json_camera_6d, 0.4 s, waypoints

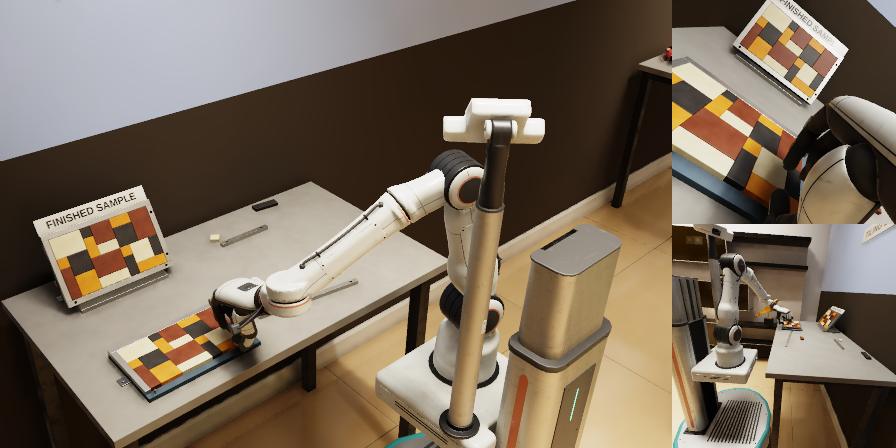R -240 252 1692, -18 73 66, -64 -60 49, 14, tips 24 42 155, 24 91 156, 9 62 104, -14 57 93, -30 55 84. Base. Camera 1982, 2 -86 -52
{"arm": {"position": [-0.240, 0.252, 1.692], "rotation": [-0.750, 0.333, -0.571, -0.636, -0.598, 0.488], "gripper": 0.014, "thumb": [0.024, 0.042, 0.155], "index": [0.024, 0.091, 0.156], "middle": [0.009, 0.062, 0.104], "ring": [-0.014, 0.057, 0.093], "little": [-0.030, 0.055, 0.084]}, "base": [0.000, 0.000, 0.000]}

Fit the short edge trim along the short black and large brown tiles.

{"arm": {"position": [-0.243, 0.186, 1.753], "rotation": [-0.750, 0.333, -0.572, -0.637, -0.597, 0.488], "gripper": 0.005, "thumb": [0.025, 0.048, 0.152], "index": [0.026, 0.085, 0.154], "middle": [0.009, 0.062, 0.101], "ring": [-0.014, 0.058, 0.090], "little": [-0.030, 0.056, 0.081]}, "base": [0.000, 0.000, 0.000]}
